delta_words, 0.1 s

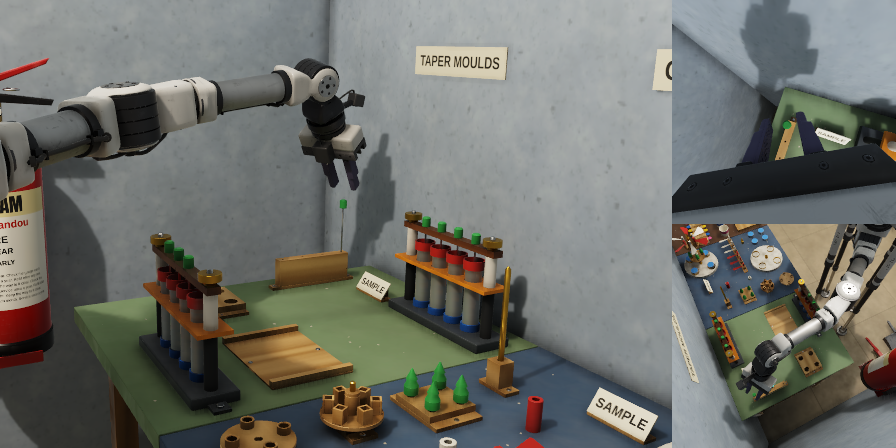R 21 241 1393, 25 85 46, 87 1 -50, 34. Base. Camera 1237, 1 23 97, 100 -3 0

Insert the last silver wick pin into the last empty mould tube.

R right 1 down 25
